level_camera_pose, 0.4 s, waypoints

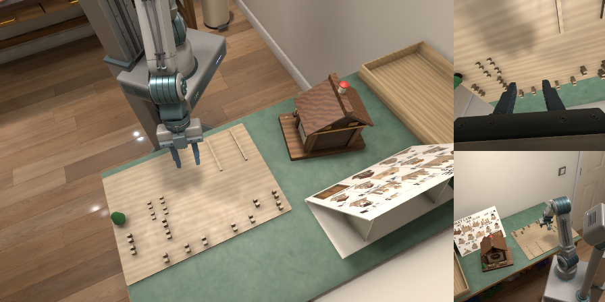R -149 682 355, 6 92 -38, 99 -1 15, 42. Base. Camera 841, -5 87 49, 100 6 0
R463670339506592462599499515042 B500500500

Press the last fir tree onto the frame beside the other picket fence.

R430675321506593463599500515042
